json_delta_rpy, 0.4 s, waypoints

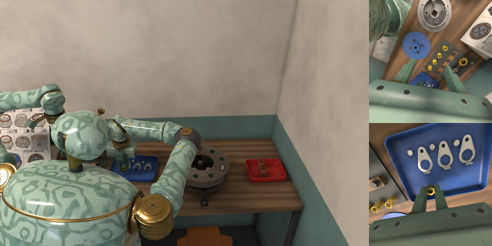R 485 28 40, 0 0 -100, 20 -98 0, 18. L 359 200 205, 0 0 -100, 77 64 0, 66. Base. Camera -513 -494 991, 81 22 -55, 27 -96 2

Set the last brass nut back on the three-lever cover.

{"right": {"position": {"x": 1.8, "y": -9.6, "z": 80.2}, "rotation": {"roll": 0.0, "pitch": 0.2, "yaw": 18.0}, "grip": 0.00}, "left": {"position": {"x": 0.0, "y": 0.1, "z": 0.0}}}
